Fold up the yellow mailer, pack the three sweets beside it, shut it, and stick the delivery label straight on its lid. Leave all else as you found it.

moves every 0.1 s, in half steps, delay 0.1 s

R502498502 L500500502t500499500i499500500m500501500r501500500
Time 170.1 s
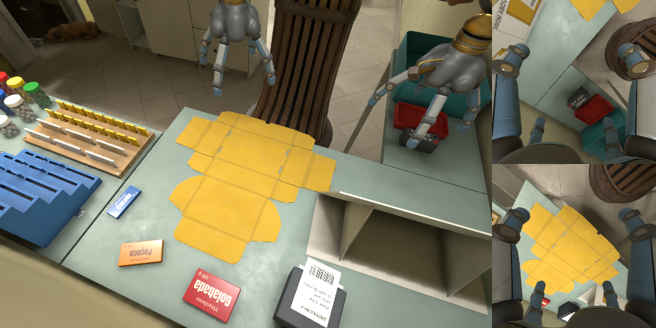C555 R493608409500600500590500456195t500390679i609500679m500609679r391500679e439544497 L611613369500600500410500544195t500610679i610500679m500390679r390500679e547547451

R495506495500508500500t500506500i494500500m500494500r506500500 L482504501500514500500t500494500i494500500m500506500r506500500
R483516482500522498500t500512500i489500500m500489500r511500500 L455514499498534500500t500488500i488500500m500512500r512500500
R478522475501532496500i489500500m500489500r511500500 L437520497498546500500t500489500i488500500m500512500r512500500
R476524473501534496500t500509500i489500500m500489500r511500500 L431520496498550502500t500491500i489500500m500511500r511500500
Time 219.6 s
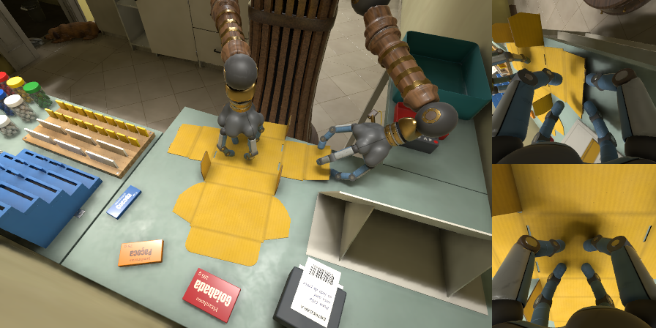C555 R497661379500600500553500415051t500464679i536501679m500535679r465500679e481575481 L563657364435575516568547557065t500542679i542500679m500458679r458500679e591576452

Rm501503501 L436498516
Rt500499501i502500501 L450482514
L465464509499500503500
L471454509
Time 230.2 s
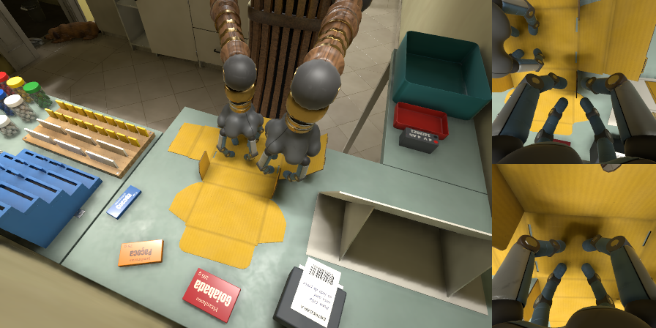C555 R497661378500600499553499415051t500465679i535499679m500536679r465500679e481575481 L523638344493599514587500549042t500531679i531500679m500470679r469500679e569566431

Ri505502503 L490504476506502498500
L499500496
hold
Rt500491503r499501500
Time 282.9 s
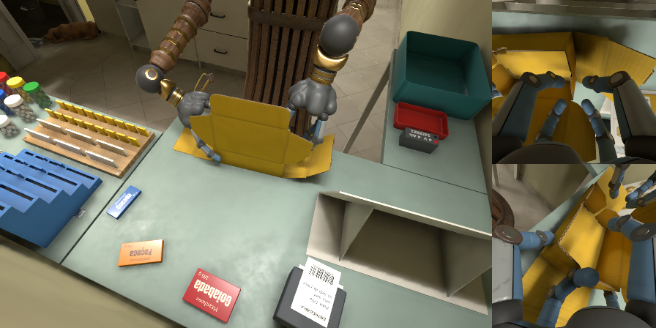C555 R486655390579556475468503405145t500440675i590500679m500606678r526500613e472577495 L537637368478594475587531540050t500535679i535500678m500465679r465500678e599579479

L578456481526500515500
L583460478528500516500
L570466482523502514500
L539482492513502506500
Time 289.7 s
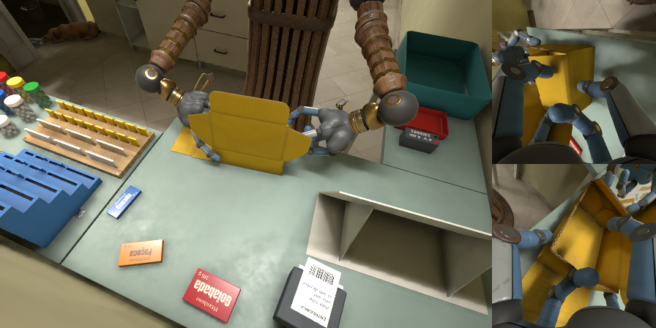C555 R486655390579556475468503405149t500437676i590500679m500606678r526500613e473577495 L537647371427566517564557552065t500522679i563499678m500437679r526500613e592578461

Rm504491503 Li499497502
Rt500504500m503487504 L499502503499498496500i497501502
L494502506495496483500i496506501
L489502512490492470500i495509499
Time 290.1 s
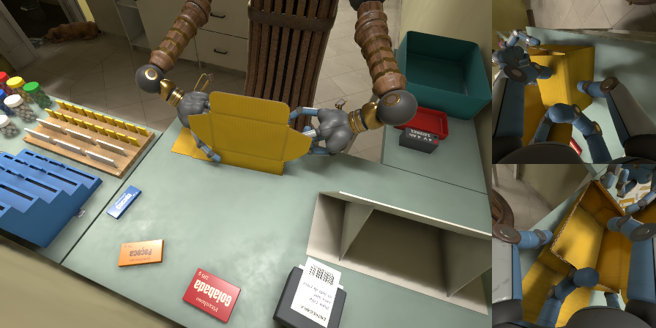C555 R486655390579556475468504405148t500438675i590500679m502605679r526500613e472577495 L536647371428568517565556552065t500522679i563496680m500438679r526500613e592578461

L486502515488490464500i496510498
Rt500501499m497498499 L486504515488492462500i499510498
Rt500503499m495501498 L487510511485494452500i503506498
Rt500504499m493503498 L485514507483496440500i507501499
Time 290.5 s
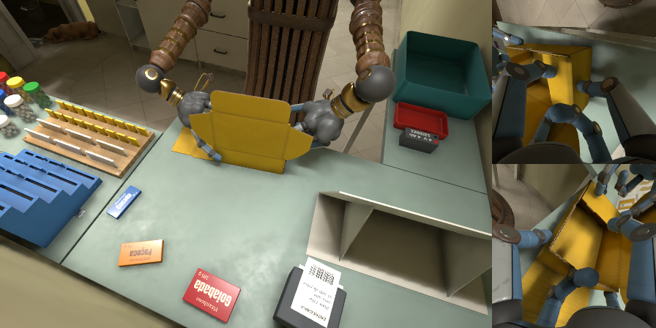C555 R486655390579556475468504405148t500436676i590500679m501603679r526500613e472577495 L534648373448585507575541552065t500522679i559505678m500438679r526500613e594579469

Rt500506499m494500498 L487514504484498436500i509495499
Rt500508499m496495500 L488514502482498437500i508490501
Rt500509499m500490503 L489514499483498440500i504490502
L491510497485498446500i495491502
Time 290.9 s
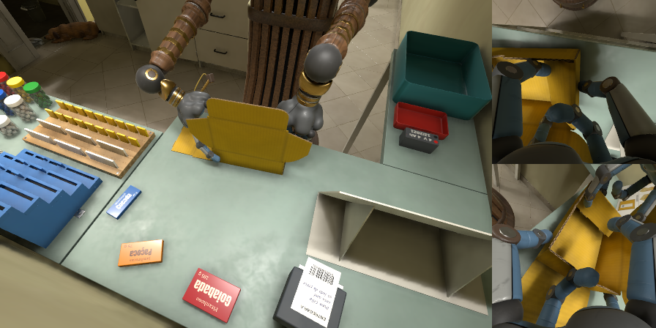C555 R486655390579556476469503405150t500437675i590500679m496607676r526500613e472577494 L532652373491599496586510551065t500522679i568498678m500438679r526500613e591579468

L495506497487498452500i494496503m499501500
L497502499487498460500
L497500499490498468500
L500500500491498473500i498510498
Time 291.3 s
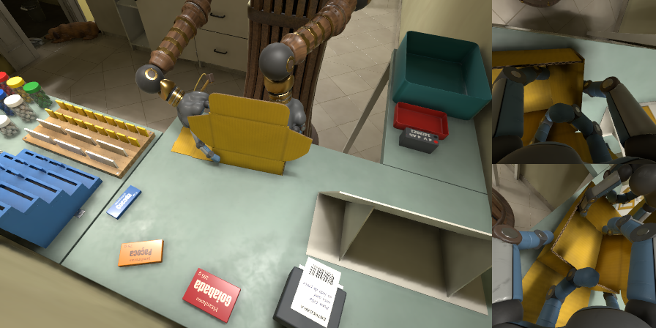C555 R486655390579556476468503405147t500439676i590500679m497606677r526500613e472577495 L532653373523597487585487552065t500523679i565492681m500438679r526500613e583578463

L498502501493500479500i501510498
L501502502496500482500i503510498
L501502502496500489500i502510498
Rt500499500m504494503 Lt500498499i500510498m500499500
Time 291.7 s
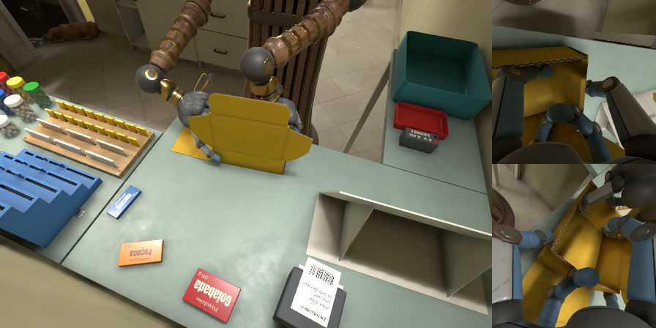C555 R486655390579556476469503405148t500439676i590500679m498606677r526500613e473577495 L532653372536592484581477553065t500523679i565499679m500438679r526500613e578576459

Rt500498500m506491504 Li498509498m500498500
Rt500499499m508490503 Lt500497498i496505498
Rt500503499m507488504 L503500503t500496498i493500500m500497499
Rt500508498m505487502 Lt500495498i491496501m500506500
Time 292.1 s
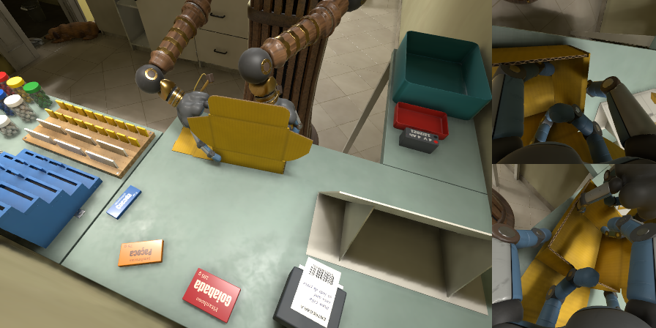C555 R486655390579556475468504405150t500433676i590500679m502603679r526500613e472577495 L532654372537591484581477554066t500523679i564505677m500437679r526500613e578576459

Rt500512498m501488502 Li494495502m500506502
hold
Li498499502m500502502
Rt500503500m495500500 Lt500499500i496498501m500503501
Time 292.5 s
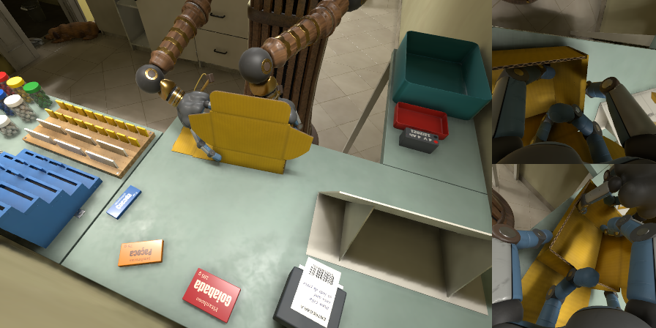C555 R486655390579556475468504405146t500437675i590500679m503602679r526500613e473577495 L532654372537591483581477553059t500521678i559500679m500442681r526500613e578576459

Rt500504500m493500500 Lt500501501i496498501
Rt500505501m492499501 Lt500502501i496497501
Rt500507500m493497501
Rt500508500m496493503
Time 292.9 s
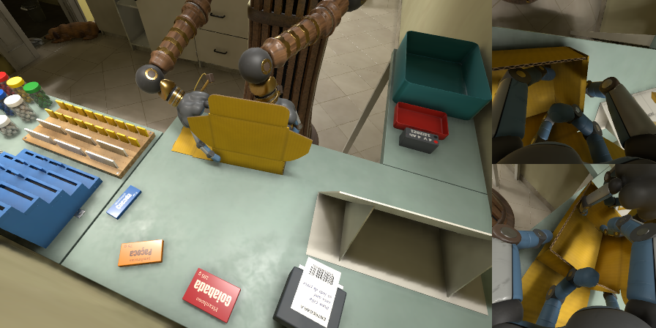C555 R486655390579556476469503405149t500437676i590500679m497606678r526500613e472577495 L532654372537591483581477553058t500522679i557497681m500445681r526500613e578576459

Rt500508498m501489503
Lt500499499i497499501
Lt500498498i496498501
Rt500501499m506495501 Li496497501
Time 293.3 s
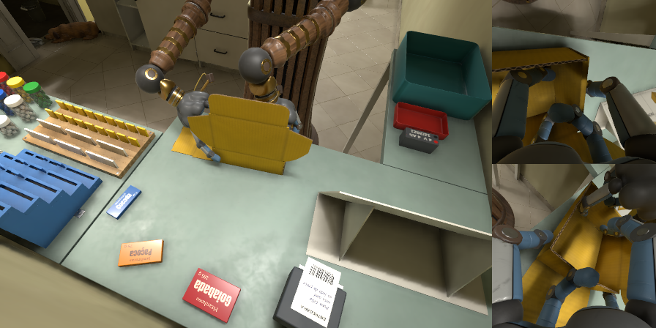C555 R486655390579556476468503405147t500438676i590500679m497605678r526500613e472577495 L532654372537591483581477553058t500523679i556496682m500445681r526500613e578576459

Rt500500498m508493501 Li496497500
Rm510492501 Li496498500
Rt500503498m508491502 Lt500498500i492507498m500510498
Rt500505498m504491502 Lt500499501i492507501m500506502
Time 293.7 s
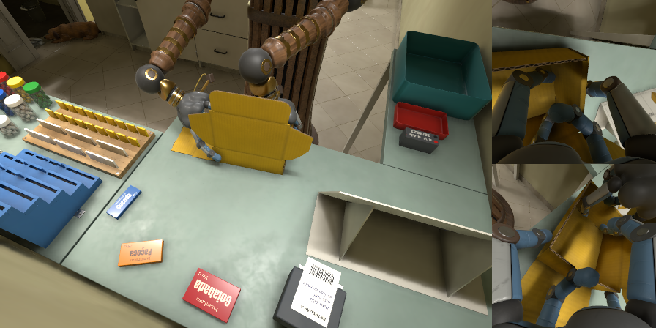C555 R486655390579556475468504405148t500436675i590500679m504603678r526500613e473577495 L532654372537591483581477553058t500522678i553492682m500445681r526500613e578576459

Rt500508499m498490503 Lt500498502m500506502
Lm500506501
L503500501t500497500m500506502
Rt500502502m495499501 Lt500496497m499506501
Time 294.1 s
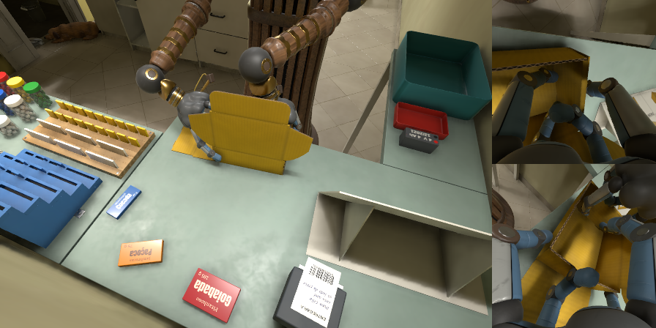C555 R486655390579556475468504405146t500437675i590500679m502603678r526500613e473577495 L532654372537591483581477553051t500523681i550496684m501452683r526500613e578576459

Rt500503502m494498501 L503500501499500498500t500496495m499506501
Rt500504502m493497501 Lt500497495m498506501
Rt500505501m495495502
Rt500506499m497493502
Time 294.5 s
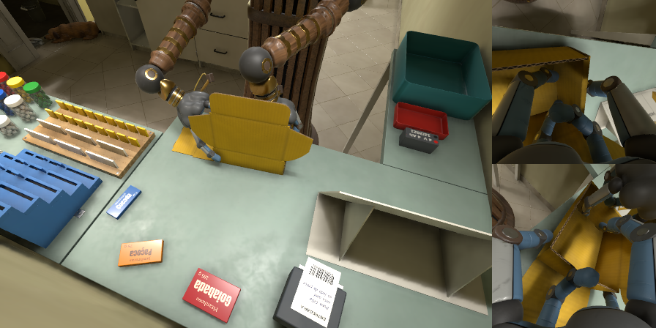C555 R486655390579556476469504405148t500437677i590500679m498605678r526500613e472577495 L532654372536592483582477553050t500524679i549498684m501455685r526500613e578576459

Rt500507497m500490502
hold
hold
Rt500501499m503498500 L505502503497490499500
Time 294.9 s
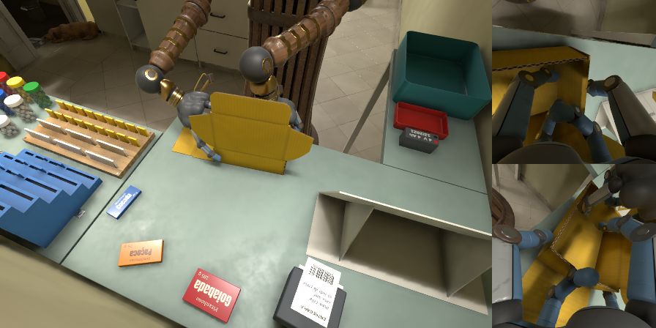C555 R486655390579556476469503405147t500437676i590500679m498604678r526500613e472577494 L532654372536592483582478553049t500524678i549498684m501455686r526500613e578576459

Rm504497501 L506502504494480500500
Rt500502499m506495502 L508504506492476501500t500497501
Rt500504499m505493502 L508506506492476501500t500495501m494503500
Rt500506499m503490503 L508508506492476501500t500493501i498502500m491503500
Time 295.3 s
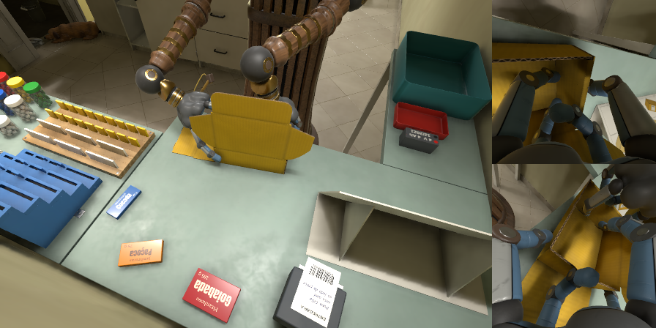C555 R486655390579556476469504405149t500437675i590500679m502605678r526500613e472577494 L532654373536592483576482563050t500525679i547499684m507455685r526500613e579577460

Rt500506499m500487503 L508508506490474501500t500490499i496503500m491504500
L509510508490474501500t500487496
L509512508491474499500t500486493
L506512504493480498500
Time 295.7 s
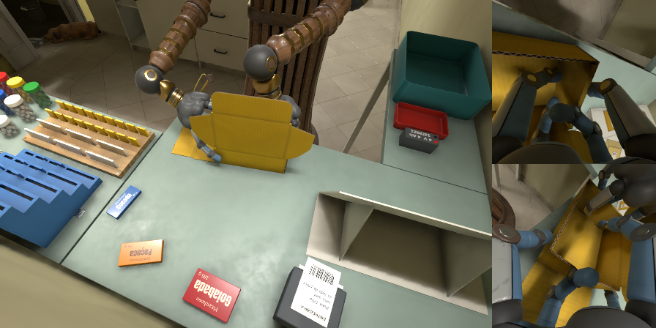C555 R486655390580556476469504405148t500438675i590500679m502605678r526500613e472577494 L533653374535592483567488574049t500522681i545501684m513453686r526500613e580577461

Rt500501501m497495501 Lt500502498
Rm495493501 Lt500506498i496502499
Rm494490502 Lt500508499i495503499
Rt500504500m494488502 Lt500507499
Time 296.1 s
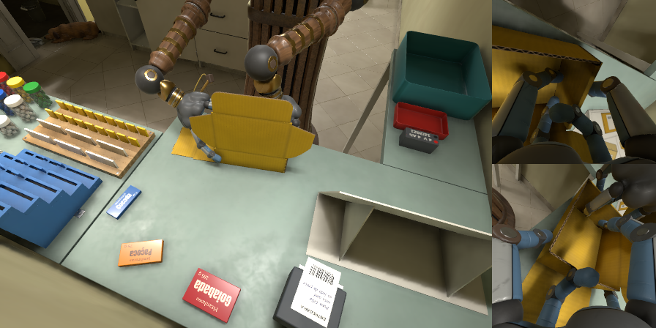C555 R486655390580556477469504405149t500436676i590500679m500605678r526500613e472577494 L533654374534592483564490576047t500524678i543503683m513457685r526500613e580577462

Rt500506499m494487503 Lt500503500i499496498m489494500
Rt500508499m495487504 L508506504t500497500i494495501m489506501
Lt500492501i494496501m489507501
Lt500493502
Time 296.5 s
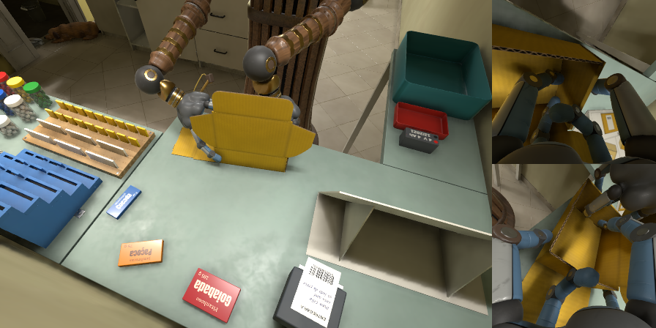C555 R486655390580556477470503405147t500437676i590500679m499603679r526500613e472577494 L533654374535592483563490577051t500528679i539501683m512458685r526500613e580577461

Lt500492502m489509500
Lt500489499m489510499
Lt500483494
Lt500481490
